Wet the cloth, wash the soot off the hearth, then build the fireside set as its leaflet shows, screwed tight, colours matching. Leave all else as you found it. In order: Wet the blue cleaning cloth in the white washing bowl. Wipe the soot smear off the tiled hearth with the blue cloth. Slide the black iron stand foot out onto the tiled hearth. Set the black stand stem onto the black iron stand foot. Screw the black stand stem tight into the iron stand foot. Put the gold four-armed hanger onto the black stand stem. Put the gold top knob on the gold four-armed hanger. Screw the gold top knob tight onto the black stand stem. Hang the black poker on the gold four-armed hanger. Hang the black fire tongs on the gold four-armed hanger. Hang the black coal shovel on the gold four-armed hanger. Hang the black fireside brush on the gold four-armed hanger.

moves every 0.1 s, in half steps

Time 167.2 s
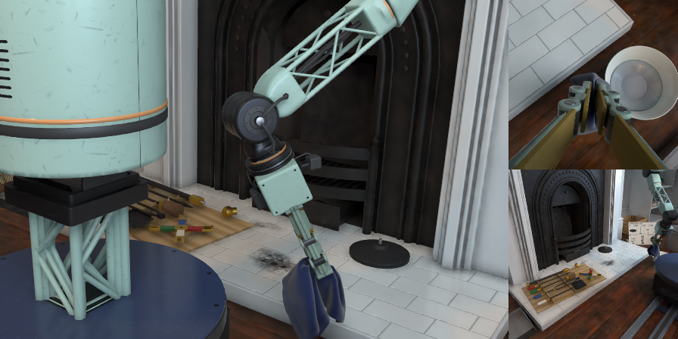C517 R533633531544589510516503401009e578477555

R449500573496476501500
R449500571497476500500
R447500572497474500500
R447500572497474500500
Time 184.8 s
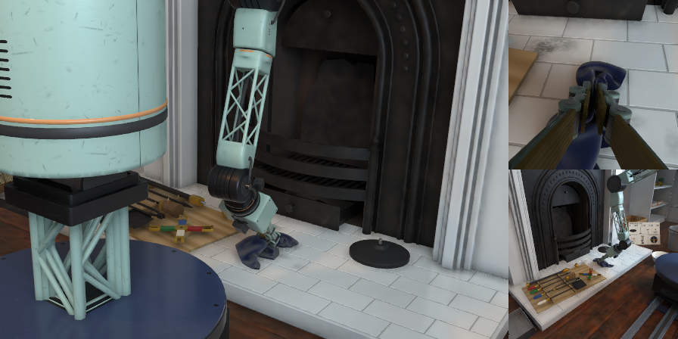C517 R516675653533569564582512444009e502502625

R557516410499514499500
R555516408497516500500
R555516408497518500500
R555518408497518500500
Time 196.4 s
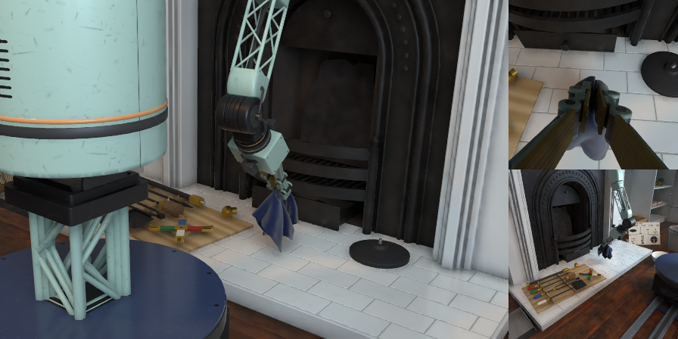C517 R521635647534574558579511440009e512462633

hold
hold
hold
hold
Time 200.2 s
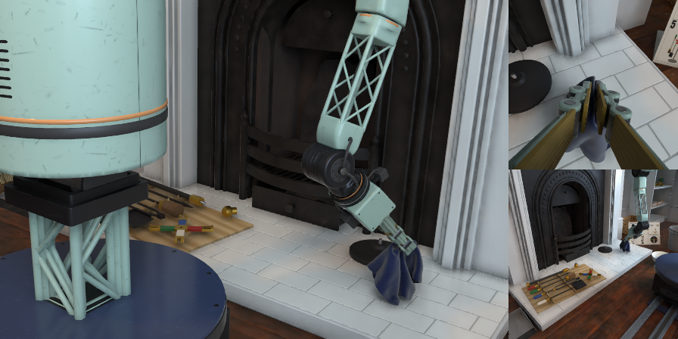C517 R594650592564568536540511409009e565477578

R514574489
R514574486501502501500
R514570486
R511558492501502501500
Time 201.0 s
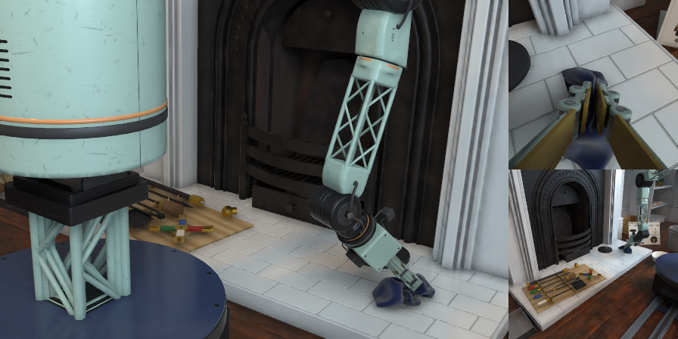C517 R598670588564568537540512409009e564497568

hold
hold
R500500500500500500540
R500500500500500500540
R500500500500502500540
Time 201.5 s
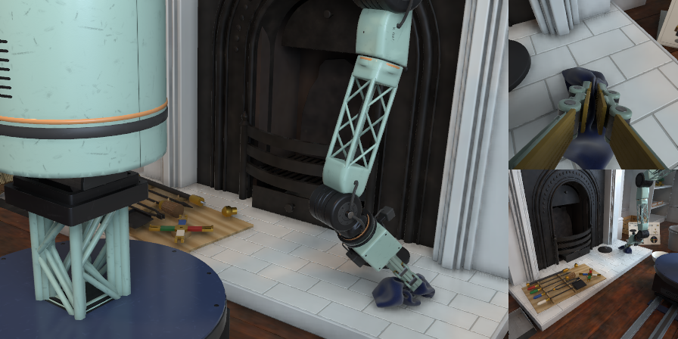C517 R598670588564568537540512409012e564497568

R500500500500502500540
R500500500500500500540
R500500500500500500540
R500500500500500500530
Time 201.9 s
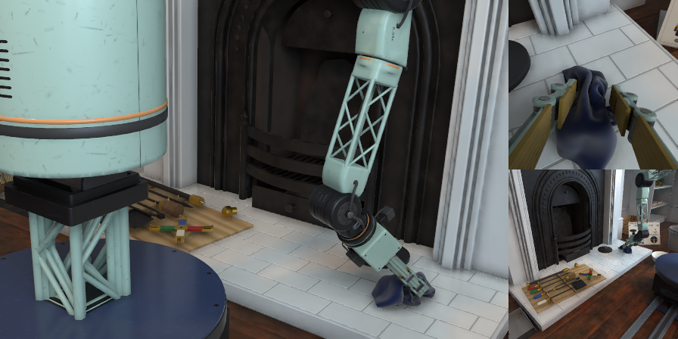C517 R598670588564568537540512409064e564497569

hold
hold
hold
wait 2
R500480500
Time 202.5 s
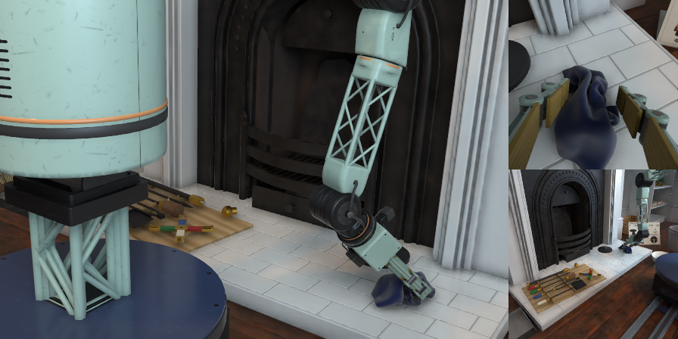C517 R598670588564568537540512409080e564497569

R500456500
R501432501
R501420501500500503500
R500412503501504504500
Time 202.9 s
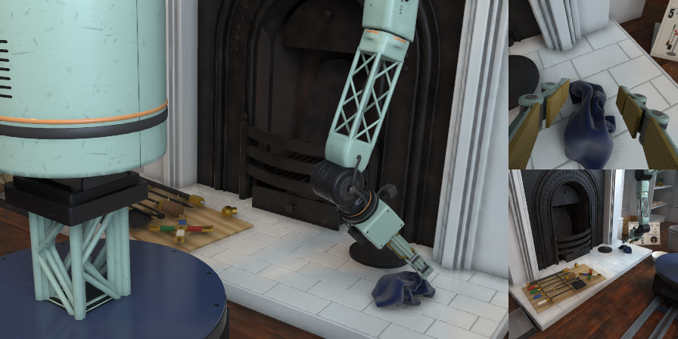C517 R598654588563568536539512409080e567484571

R500418506503510506500
R499442513503522511500
R499468518504534516497
R497488523507540518500
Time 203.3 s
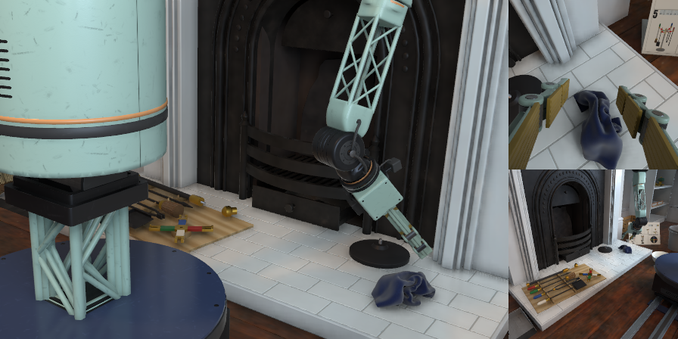C517 R598644591562573528520519404077e567468580

R496496521508544517495
R496500521508546517500
R496502521510548516500
R496500521511548514500
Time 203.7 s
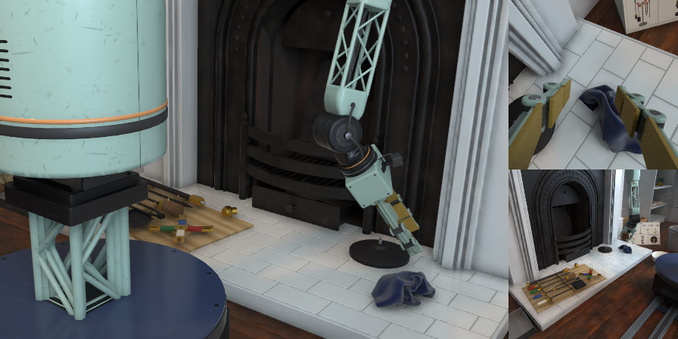C517 R597644596560578514485529405075e559461592

R494502520511546514497
R496502518514546514500
R496502518514546514500
R496498518516546513500
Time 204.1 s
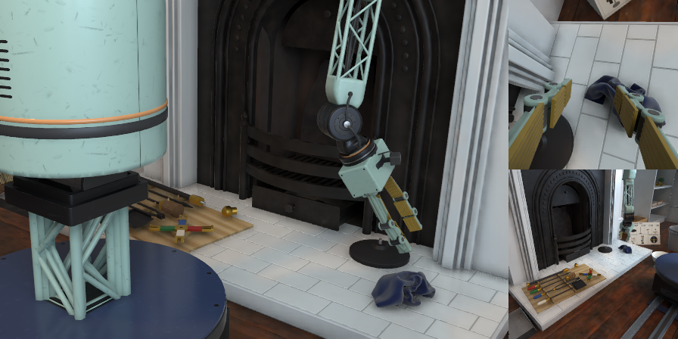C517 R596644600556583504451536420072e554457600

R497500517516544513500
R496502516516544513500
R497502517517544511497
R497500517517544511500
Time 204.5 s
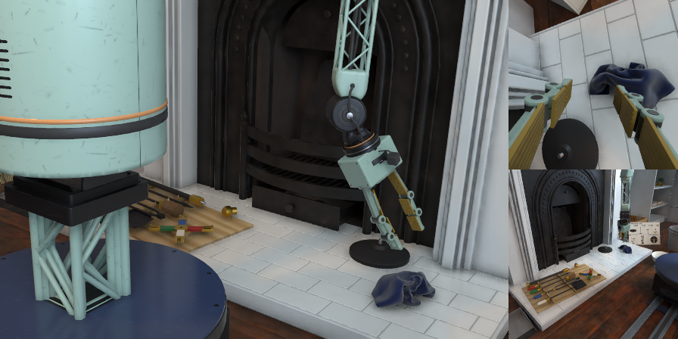C517 R595645603549587497425540447069e552453603

R497500514517544511497
R497500514517544511500
R497500514518542510500
R497502514518542510500
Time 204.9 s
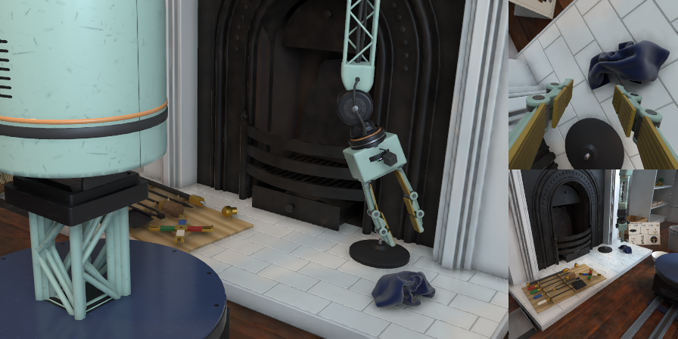C517 R594645606541591494410539481068e551450603

R497502514518544513497
R497502514518542513500
R497500514520542511500
R497500514520542511500
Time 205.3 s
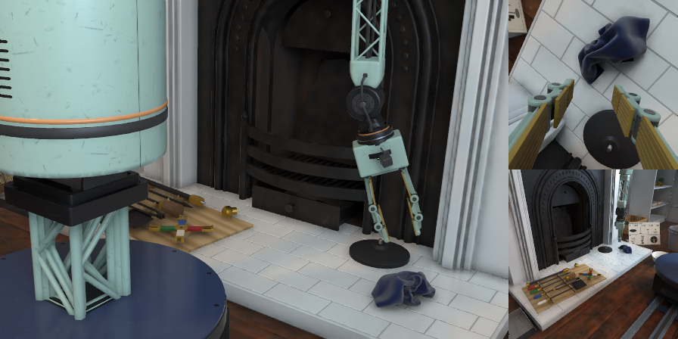C517 R594645609532595495407532517065e553449602

R497500514518542513500
R497502514518542513500
R499502516518544513497
R497500514520544514500
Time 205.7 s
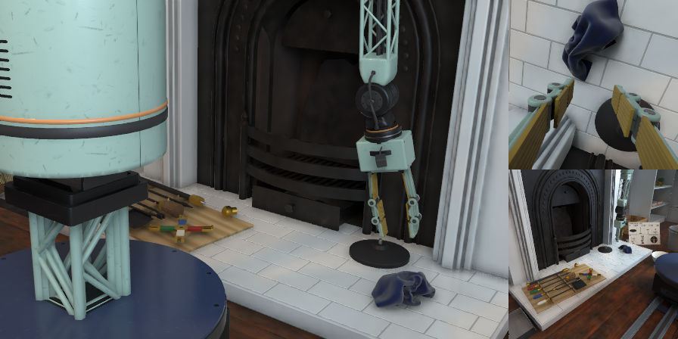C517 R593645612522597499416520551065e556447599

R499500516520542514496
R500500514520542514500
R499502513518540513500
R499500510514534511500
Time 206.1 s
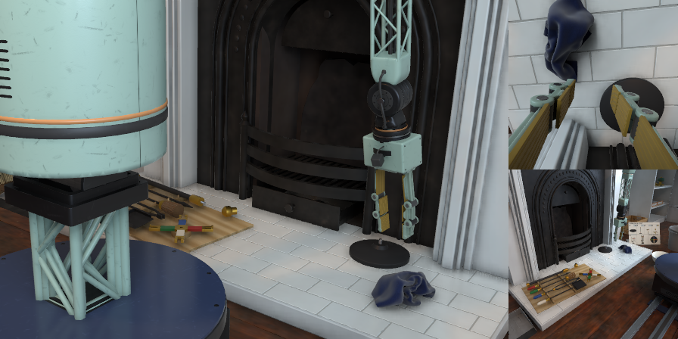C517 R592646615514599505436505576061e559447595

R499502510513526510500
R501500510511522509500
R501502507511522509497
R500500511514530511500
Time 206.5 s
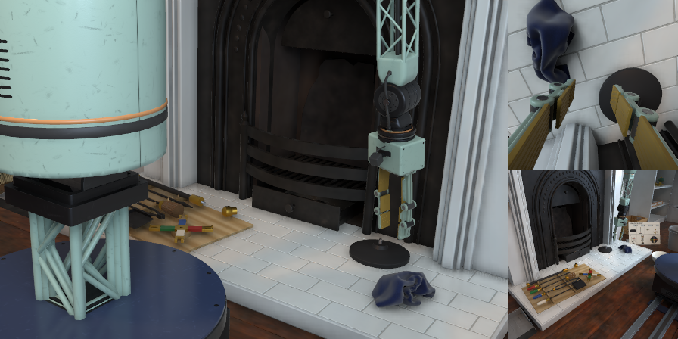C517 R592646617509599511451495587061e562447592

R499502513517540514500
R500500517518542513500
R499502516518542516500
R500500514518542516500
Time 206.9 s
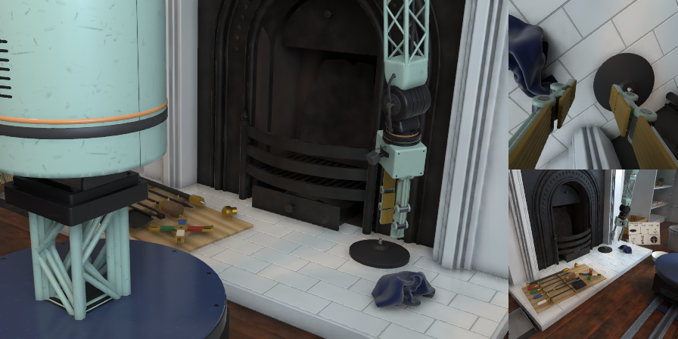C517 R592646620504598521483480597058e565448587

R499502513517542517500
R497502514518542518500
R497502514518542518497
R499500513520542517500
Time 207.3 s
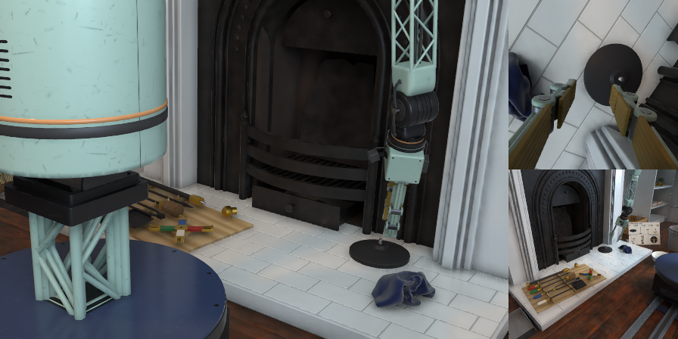C517 R591646624500595532518469593057e568451583

R496502513518542518496
R497502514518542518500
R497502514518542518500
R499500513518542518500
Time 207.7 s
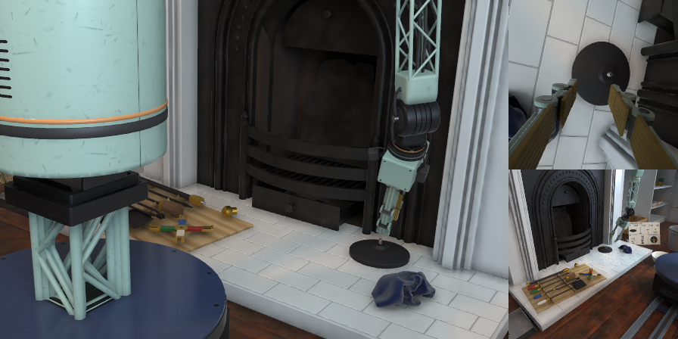C517 R590646627500590543551463577054e570454578

R497502514518542518497
R497502514518540518500
R497502514517540520500
R497500514520540520500
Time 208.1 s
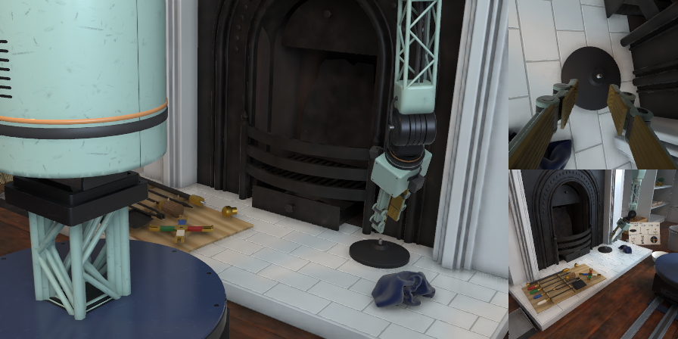C517 R590646630502585553578465552051e571458575

R497500514520540520500
R497502514520542520500
R499502516520542520497
R497504514518540518500
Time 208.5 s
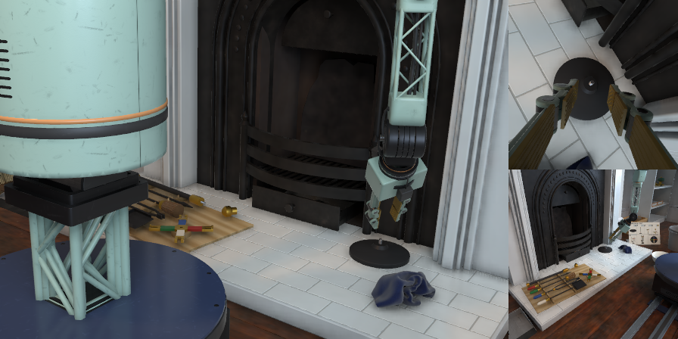C517 R590647633508578562594474520051e571463574

R497502514518540518500
R497502517520540520500
R497502517521540518497
R497500517521540518500
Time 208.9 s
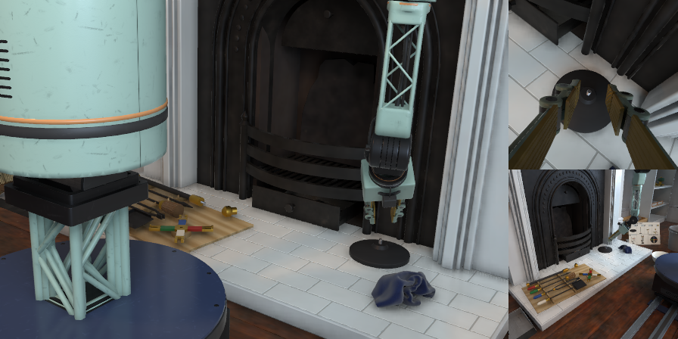C517 R589647637517571569599488488045e570468575

R497500517520538517500
R497502514517532514500
R496504510514524509500
hold
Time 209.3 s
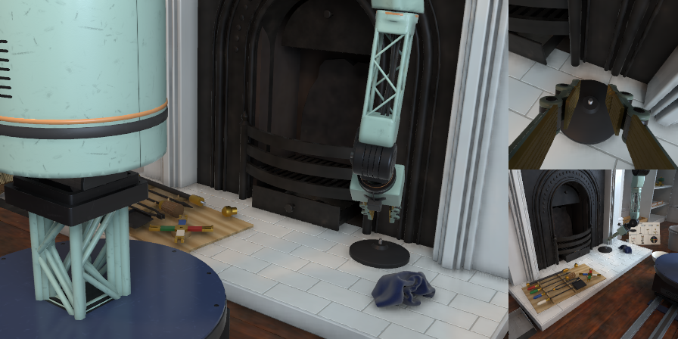C517 R588647639525565572594500466045e566474578

hold
hold
R500502503500500500497
R501512507
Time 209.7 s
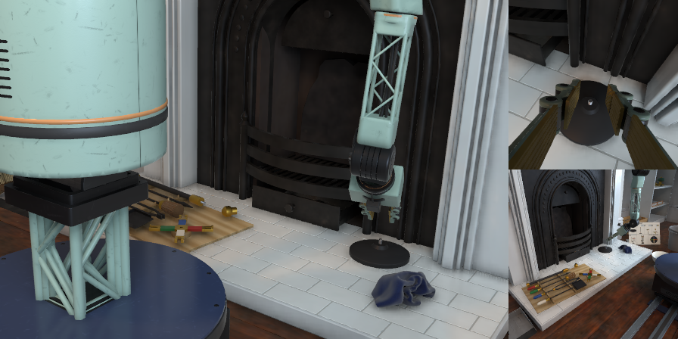C517 R589647640526565572594500466045e566474578

R504526513500500500493
R507542518
R508550523501500499497
R507552524
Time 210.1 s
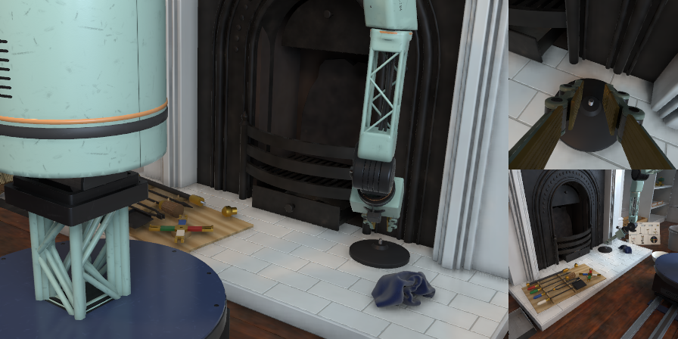C517 R590657644525564572594501467035e563483579

R507548521
R506542517
R504534513
R503526508
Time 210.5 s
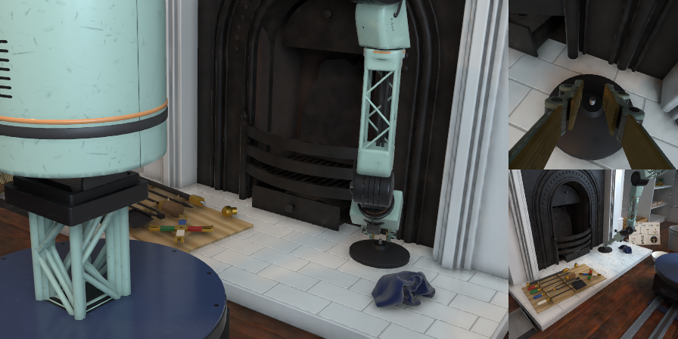C517 R591666648525564573594500467035e559494579

R504518504
R501510501
hold
hold
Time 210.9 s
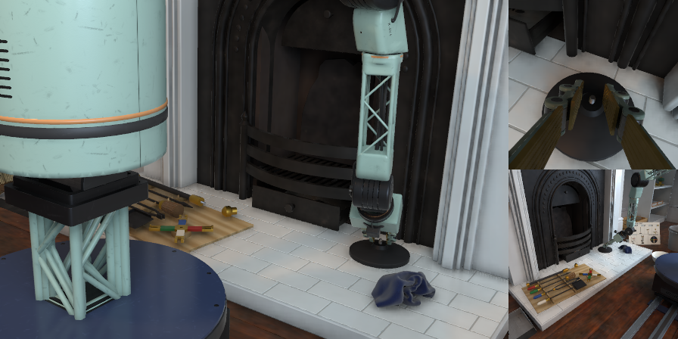C517 R592667648526564572594500467035e558496579

R500500500500500500465
hold
hold
hold
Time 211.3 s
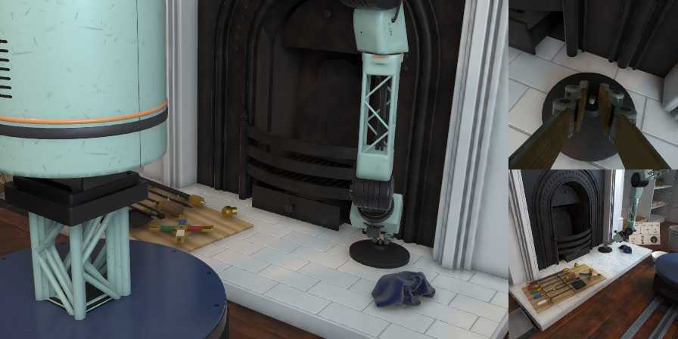C517 R592667648525564572594500467012e558496578

hold
hold
hold
hold
R493500496
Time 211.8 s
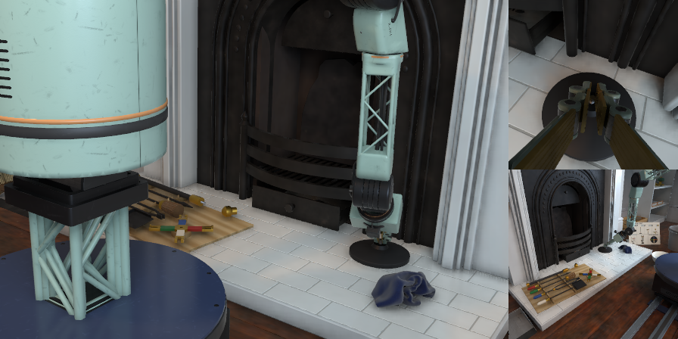C517 R592667648526564572594500467009e558496579

R483500491
R470498484
R465498482499500501500
R465498482
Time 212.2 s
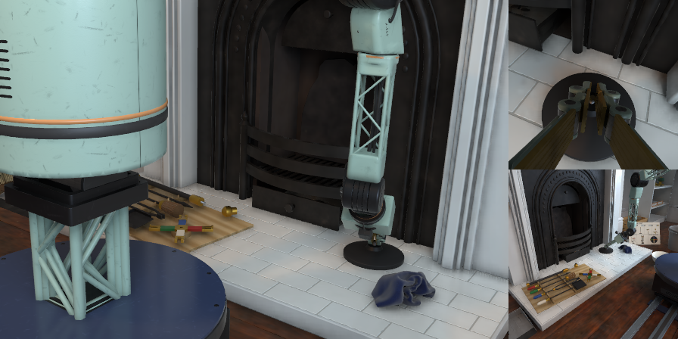C517 R586667645527563572594499465009e557496579

R466498483
R465498482
R463496483
R463496483
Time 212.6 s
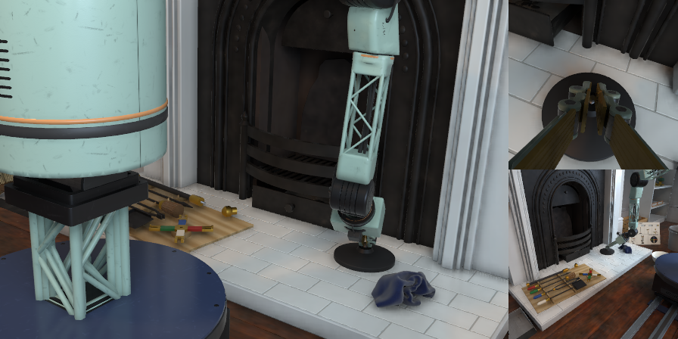C517 R579667641527564572594500466009e557496580

R466496483
R472496486
R479496490
R489496494
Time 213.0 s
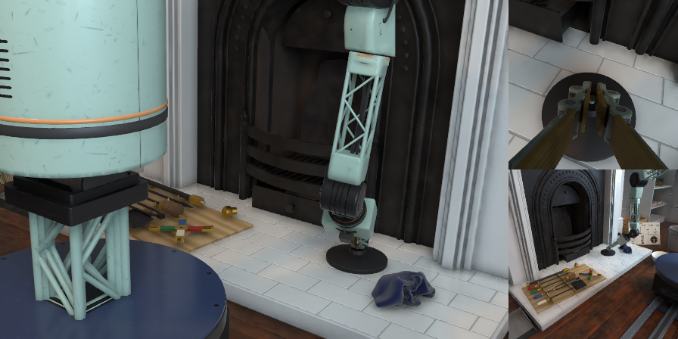C517 R574667639527564572594500466009e556496581

R496496496499500501500
R497496497
hold
R500500500
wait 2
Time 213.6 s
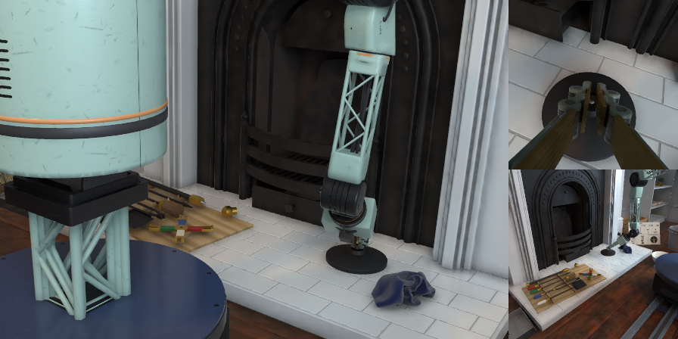C517 R574667639526564572594500466009e556495581

hold
R500500500500500500521
hold
hold
hold
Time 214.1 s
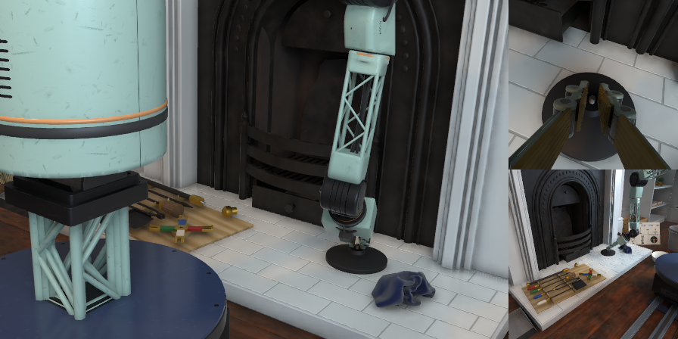C517 R574667639526564572594500466025e556495581

hold
hold
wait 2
R497478494
R494452491500498500500
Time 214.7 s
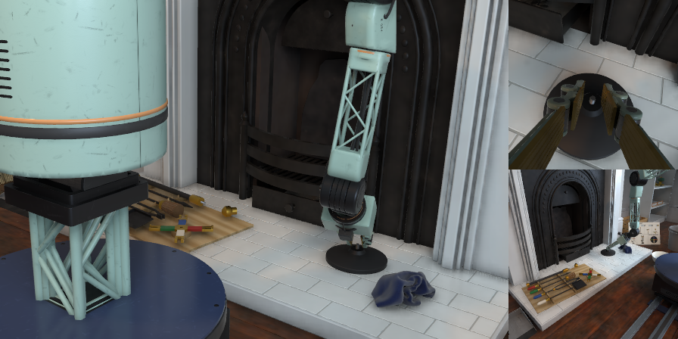C517 R573664638527564572594500466030e557494581

R494428491499496499500
R492422494497492497500
R480436506496482490500
R470462518494468483500
